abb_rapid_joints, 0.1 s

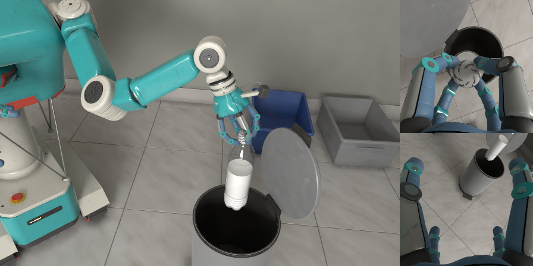R joints 60 31 -20 143 62 -85 119, 410 -23 645, 24 81 -54, 86 -43 -27, 126, tips 0 -73 123, 72 0 123, 0 72 123, -72 0 123. L joints 95 3 61 84 -47 -97 114, 696 426 606, 42 20 -89, 86 -39 32, 28, tips 0 22 123, 21 0 123, 0 -20 123, -21 0 123. Torso joints 40. Camera 1084 -46 1078, -60 51 -61, 63 78 3
T_ROB_R: MoveAbsJ [59.6,31.4,-19.7,142.9,61.7,-84.8,119.4], vmax, fine, tool0;
T_ROB_R: g_MoveTo 126.1;
T_ROB_R: Set_thumb [0.0,-72.5,123.2];
T_ROB_R: Set_index [72.4,0.0,123.3];
T_ROB_R: Set_middle [0.0,72.4,123.3];
T_ROB_R: Set_ring [-72.4,0.0,123.3];
T_ROB_L: MoveAbsJ [95.4,2.5,61.5,83.6,-46.9,-96.8,114.3], vmax, fine, tool0;
T_ROB_L: g_MoveTo 28.0;
T_ROB_L: Set_thumb [0.0,21.6,122.9];
T_ROB_L: Set_index [21.2,0.0,122.9];
T_ROB_L: Set_middle [0.0,-19.8,123.1];
T_ROB_L: Set_ring [-20.8,0.0,122.6];
Set_torso [39.6];

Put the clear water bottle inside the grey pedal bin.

T_ROB_R: MoveAbsJ [59.5,31.5,-19.7,142.9,61.6,-84.7,119.3], vmax, fine, tool0;
T_ROB_L: MoveAbsJ [92.2,3.0,61.8,76.6,-42.8,-89.9,117.8], vmax, fine, tool0;
T_ROB_L: g_MoveTo 13.2;
T_ROB_L: Set_thumb [0.0,4.9,115.0];
T_ROB_L: Set_index [-2.7,-1.0,110.0];
T_ROB_L: Set_middle [0.0,5.0,109.1];
T_ROB_L: Set_ring [2.1,-1.0,109.7];
